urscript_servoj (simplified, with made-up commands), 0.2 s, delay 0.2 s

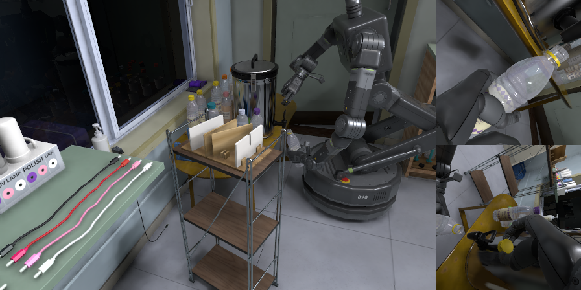R joints 56 25 -78 133 8 -82 8, 393 16 627, 47 -16 -87, 31 95 0, 23, tips 16 28 124, 24 66 125, 6 67 125, -10 43 56, -22 42 51. L joints 27 25 -74 51 12 44 111, 325 25 353, -15 -99 -7, -94 12 31, 28, tips 17 -18 124, 24 -72 128, 4 -52 117, -13 -56 119, -28 -88 110. Torso joints 97. Base. Camera 534 1560 1278, 13 -85 -51, -99 -12 -6
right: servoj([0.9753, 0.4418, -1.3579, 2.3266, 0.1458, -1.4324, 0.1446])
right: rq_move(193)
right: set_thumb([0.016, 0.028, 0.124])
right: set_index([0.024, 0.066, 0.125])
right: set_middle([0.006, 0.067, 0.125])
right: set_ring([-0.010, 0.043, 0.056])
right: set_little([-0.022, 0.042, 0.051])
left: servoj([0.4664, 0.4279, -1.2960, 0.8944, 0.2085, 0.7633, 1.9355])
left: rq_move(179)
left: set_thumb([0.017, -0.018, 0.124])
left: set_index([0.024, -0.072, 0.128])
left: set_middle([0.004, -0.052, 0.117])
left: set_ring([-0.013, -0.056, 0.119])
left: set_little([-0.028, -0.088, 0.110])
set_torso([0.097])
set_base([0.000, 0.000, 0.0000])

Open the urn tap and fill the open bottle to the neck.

right: servoj([0.9606, 0.4652, -1.3619, 2.2833, 0.1338, -1.3633, 0.1377])
right: rq_move(232)
right: set_thumb([0.018, 0.045, 0.119])
right: set_index([0.023, 0.056, 0.122])
right: set_middle([0.006, 0.058, 0.122])
right: set_little([-0.021, 0.041, 0.051])
left: servoj([0.4872, 0.4167, -1.3027, 0.8813, 0.2070, 0.7548, 1.9547])
left: rq_move(219)
left: set_thumb([0.017, -0.026, 0.124])
left: set_index([0.024, -0.070, 0.128])
left: set_middle([0.005, -0.049, 0.115])
left: set_little([-0.027, -0.089, 0.110])
